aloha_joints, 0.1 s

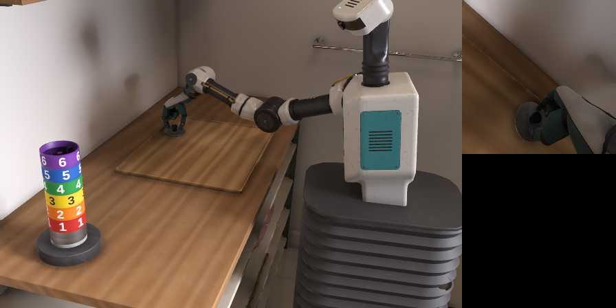R joints 65 24 51 23 -73 -15, 696 -448 836, 0 0 -100, 100 -1 0, 19, tips 15 23 125, 15 71 125, 6 44 75, -10 40 66, -21 39 59. Torso joints 227. Base. Camera 184 1258 1543, 15 -90 -42, -98 -19 4
[1.138, 0.412, 0.888, 0.398, -1.282, -0.257, 0.20, 0.015, 0.023, 0.125, 0.015, 0.071, 0.125, 0.006, 0.044, 0.075, -0.010, 0.040, 0.066, -0.021, 0.039, 0.059, 0.227, 0.000, 0.000, 0.000]

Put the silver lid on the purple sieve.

[1.132, 0.411, 0.885, 0.399, -1.272, -0.258, 0.14, 0.015, 0.028, 0.125, 0.015, 0.066, 0.125, 0.006, 0.044, 0.075, -0.010, 0.040, 0.066, -0.021, 0.039, 0.059, 0.227, 0.000, 0.000, 0.000]
